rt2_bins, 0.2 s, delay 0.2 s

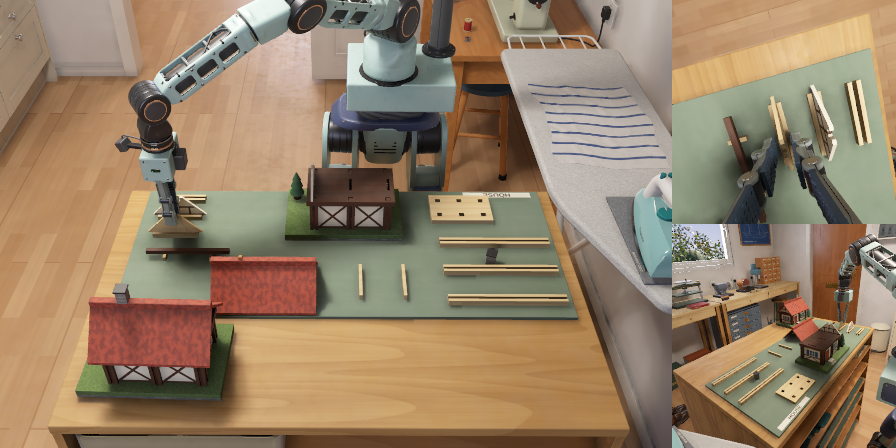R 466 -481 75, -2 -1 -100, -100 -1 2, 20. Base. Camera 1638 -92 1069, -75 -2 -66, -2 100 0

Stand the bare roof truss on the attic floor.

0 128 128 126 128 128 128 218 128 128 128
